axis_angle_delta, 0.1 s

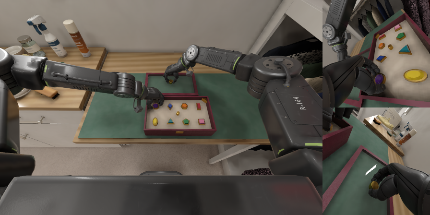R 619 -54 41, 0 0 -100, 26 96 0, 18, tips 13 23 104, 20 53 106, 5 54 105, -8 34 49, -18 34 44. L 439 26 66, 1 -3 -100, -49 87 -3, 32, tips 14 -16 105, 20 -61 106, 5 -62 105, -9 -36 47, -18 -35 43. Base. Head 0 57. Camera 124 0 539, 54 0 -84, 0 -100 0

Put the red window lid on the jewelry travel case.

right position: 0.0 0.0 2.8; gripper: 0.3; thumb: 0.1 1.0 -0.2; index: -0.1 -0.6 -0.2; middle: 0.0 -0.4 -0.1; ring: 0.0 0.1 -0.1; little: 0.0 0.0 0.0
left position: 0.1 0.0 2.9; rotation: -0.01 0.50 -0.86 1.2; gripper: 4.9; thumb: 0.0 0.9 0.0; index: 0.0 -1.0 0.0; middle: 0.0 -0.9 0.0; ring: 0.0 0.2 0.5; little: 0.0 0.2 0.4
base: 0.0 0.0 0.0
